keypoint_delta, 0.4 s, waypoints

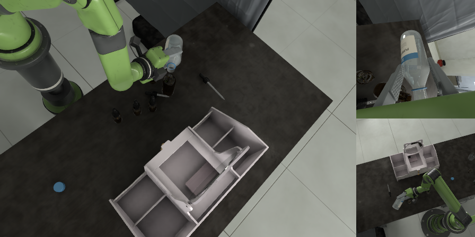R 56 647 450, 63 47 62, 44 -87 21, 56. Camera 766, 10 93 34, 99 -11 0

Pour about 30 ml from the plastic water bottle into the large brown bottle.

R500502499504490504496505499
